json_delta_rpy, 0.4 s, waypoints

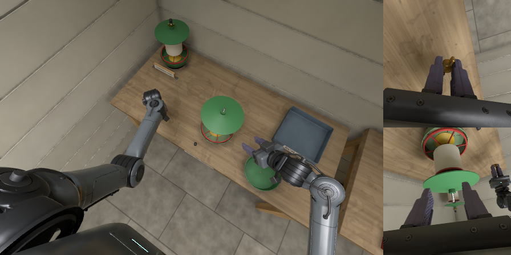R 499 -68 324, 35 61 -71, -87 50 0, 50. L 457 400 105, 0 0 -100, -87 49 0, 18. Base. Camera 207 30 998, 31 20 -93, 54 -84 0

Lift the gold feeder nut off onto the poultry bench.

{"right": {"position": {"x": 0.0, "y": 0.0, "z": -40.0}}, "left": {"position": {"x": 0.0, "y": 0.0, "z": -40.0}, "rotation": {"roll": 0.0, "pitch": 0.0, "yaw": -0.5}, "grip": 0.00}, "base": {"forward": -0.2, "left": -0.6, "turn_left": 0.0}}
